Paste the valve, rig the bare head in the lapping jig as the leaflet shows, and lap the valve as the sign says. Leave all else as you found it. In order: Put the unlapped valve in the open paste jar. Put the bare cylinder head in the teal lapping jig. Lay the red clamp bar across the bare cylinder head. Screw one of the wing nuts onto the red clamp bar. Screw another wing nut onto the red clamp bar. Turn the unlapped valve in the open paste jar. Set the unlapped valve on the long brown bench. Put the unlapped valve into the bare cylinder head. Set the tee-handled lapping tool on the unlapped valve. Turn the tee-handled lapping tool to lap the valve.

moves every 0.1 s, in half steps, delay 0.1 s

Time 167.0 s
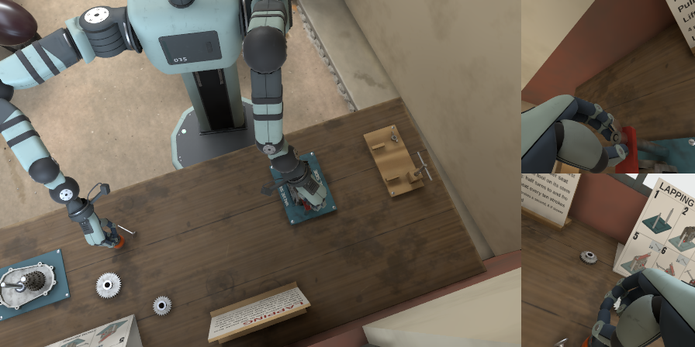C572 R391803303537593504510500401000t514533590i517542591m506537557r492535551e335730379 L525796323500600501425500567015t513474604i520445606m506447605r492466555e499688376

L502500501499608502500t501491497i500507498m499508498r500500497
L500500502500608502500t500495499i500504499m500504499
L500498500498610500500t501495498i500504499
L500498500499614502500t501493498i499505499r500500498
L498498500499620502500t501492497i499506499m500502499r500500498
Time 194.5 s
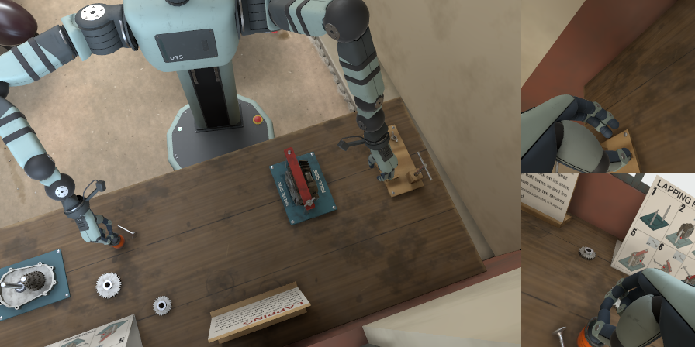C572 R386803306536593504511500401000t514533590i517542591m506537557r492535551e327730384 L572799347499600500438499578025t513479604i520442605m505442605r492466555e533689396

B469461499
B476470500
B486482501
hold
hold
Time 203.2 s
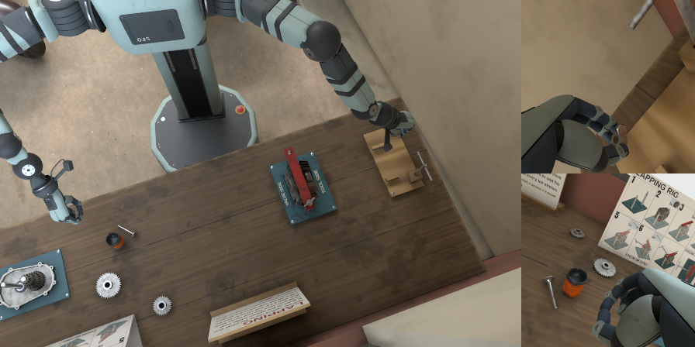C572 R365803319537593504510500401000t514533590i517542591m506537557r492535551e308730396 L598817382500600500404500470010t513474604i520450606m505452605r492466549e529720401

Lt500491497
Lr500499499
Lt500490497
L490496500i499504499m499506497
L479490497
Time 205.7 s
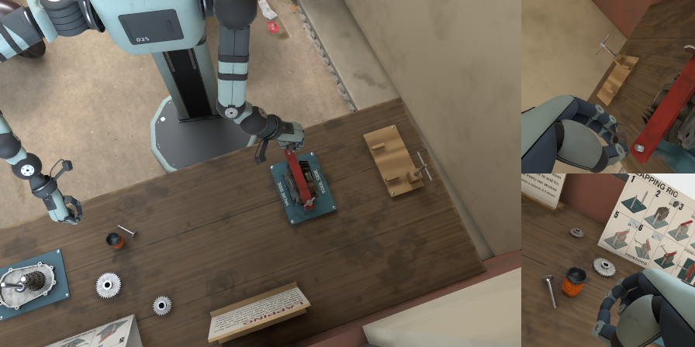C572 R365803319537593504510500401000t514533590i517542591m506537557r492535551e308730396 L513786360501600500401500485009t513473604i520451605m504453605r492463547e483684397

L500518502
hold
hold
hold
L503498503
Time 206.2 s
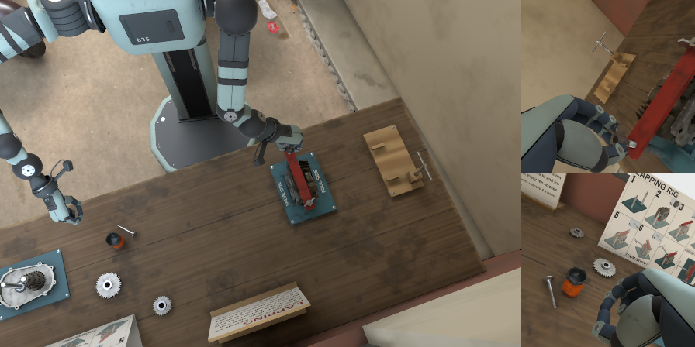C572 R365803319537593504510500401000t514533590i517542591m506537557r492535551e308730396 L512789360500600500401500485009t513473604i520451605m504453605r492463547e483686395

hold
hold
L507500502
hold
hold
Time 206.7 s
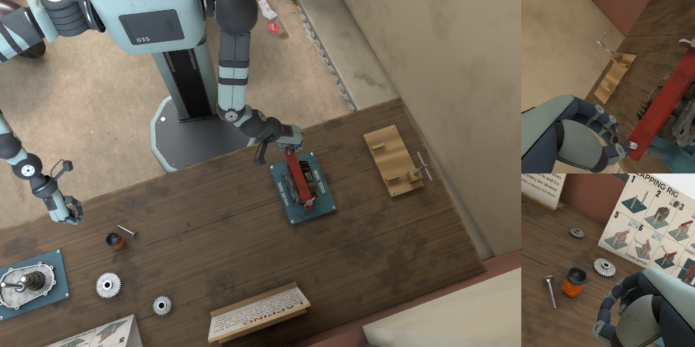C572 R365803319537593504510500401000t514533590i517542591m506537557r492535551e308730396 L513789360500600500401500484009t513473604i520451605m504453605r492463547e483686395

hold
L503506503500502500500
L501514504
L501518504
L501516504
hold
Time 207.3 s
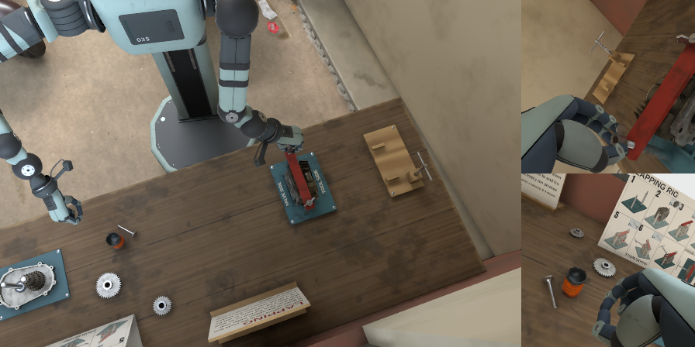C572 R365803319537593504510500401000t514533590i517542591m506537557r492535551e308730396 L513791360500600500401500485009t513473604i520451605m504453605r492463547e483687394

hold
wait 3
L500500502
Lt499490497i499504499m500507497
hold
hold
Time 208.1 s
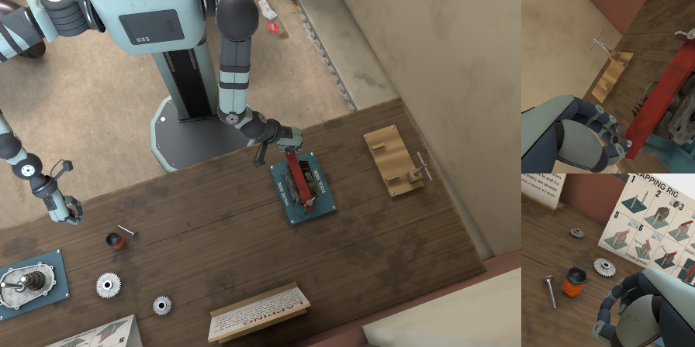C572 R365803319537593504510500401000t514533590i517542591m506537557r492535551e308730396 L513792360500600500401500485009t513473604i520450605m505453605r492463547e483688394

hold
L501502504
L500504502
L502506501
L502506501
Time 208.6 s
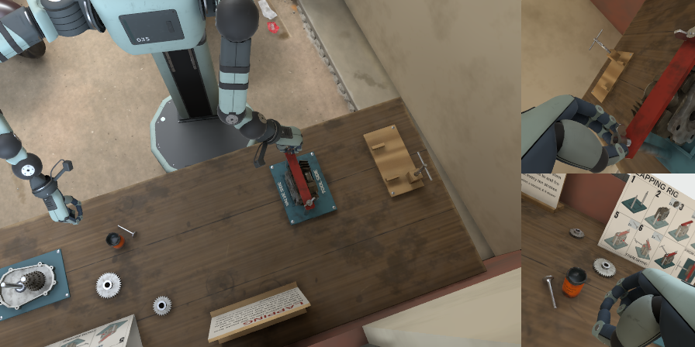C572 R365803319537593504510500401000t514533590i517542591m506537557r492535551e308730396 L513793360500600500401500485009t513473604i520450605m505453605r492463547e483688393

L503508503
L501508504
L501506504
L500506502
L500500502
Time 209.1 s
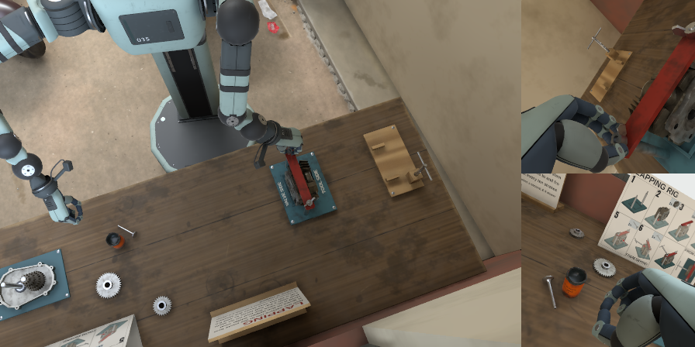C572 R365803319537593504510500401000t514533590i517542591m506537557r492535551e308730396 L513795360500600500401500485009t513473604i520450605m505453605r492463547e483689392

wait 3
L501498504
hold
hold
L500498502502516501500t500486495i499506498m500509495
L500498502502544501500t500485495i498507498
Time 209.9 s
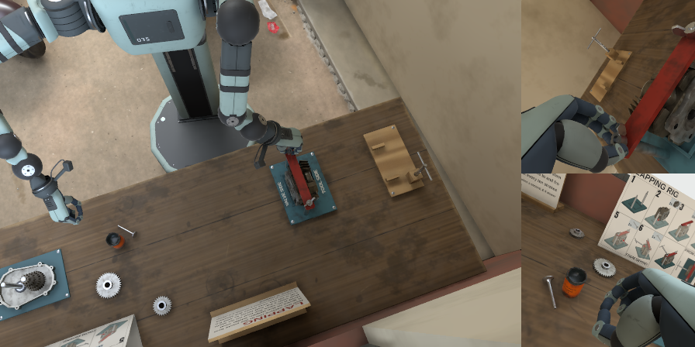C572 R365803319537593504510500401000t514533590i517542591m506537557r492535551e308730396 L513795360500600500401500485009t513473604i520450605m505453605r492463547e483689392

L500498502500576502500
L502500501499604502500
L500500502499612502500
L500500502498606500500e553476540
L500500502500598500500t496487495i499509496e537482534
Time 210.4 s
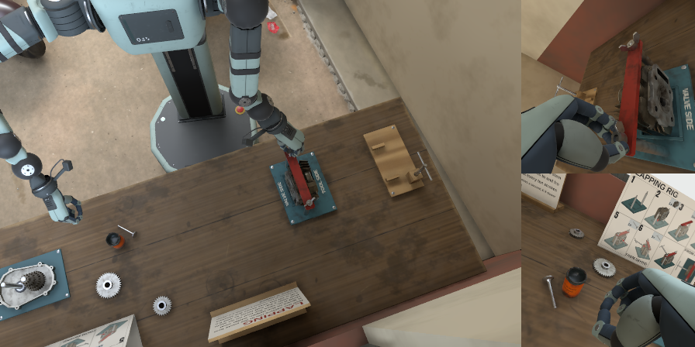C572 R365803319537593504510500401000t514533590i517542591m506537557r492535551e308730396 L513795361500600501415499552008t515472604i520449606m505453605r492463547e490683399

L499500502500592500500e541490531
L499498502500590502500
L499498502500590502500e598512548
L499500502499596502500
L499498502499602502500
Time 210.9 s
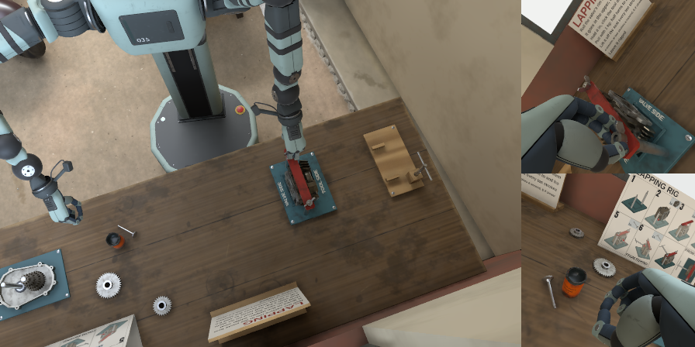C572 R365803319537593504510500401000t514533590i517542591m506537557r492535551e308730396 L513795360501600501480499598008t514472604i520450605m505454605r492463547e507681410

L499498502500610500500
L499498502500620500500
L499498502500626500500
L499498504500626500500t496486495i499507498
L499498504500620500500
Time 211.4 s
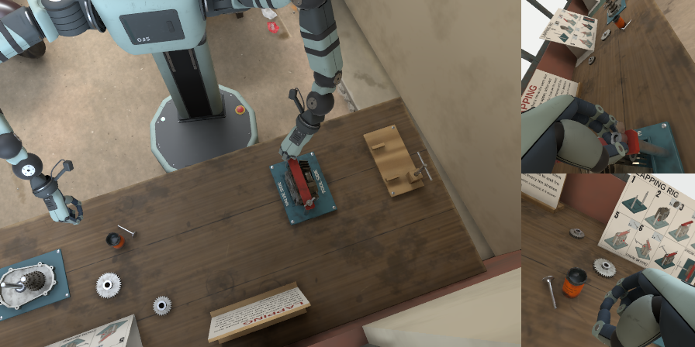C572 R365803319537593504510500401000t514533590i517542591m506537557r492535551e308730396 L513795360501600500580500561008t514472604i520450605m505453605r492463547e520693409

L499498504500614500500
L499498506500600500500
L501498506500582500500t497488496m500508496
L501490506502548500500t499495498i499503499m500504498
L501478506502512500500t501500500i500499500m500501500
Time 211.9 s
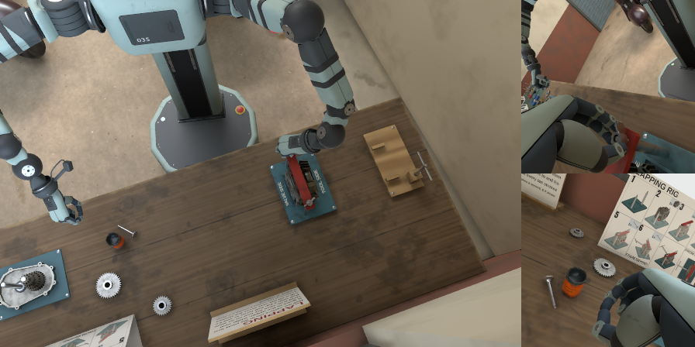C572 R365803319537593504510500401000t514533590i517542591m506537557r492535551e308730396 L512795360500600499598500482008t513472604i521450605m505453605r492463547e517701399

L501468506500460500500t501501500m500500499
L501462506500414500500t501501500i500499500m500500499
L501472504500386500500t500504500i500497500m500496500r500501502
L500484502500376500500t500507501i500494500m500490501r500502505
L500494500500374498500t500506501i499495500r500502506
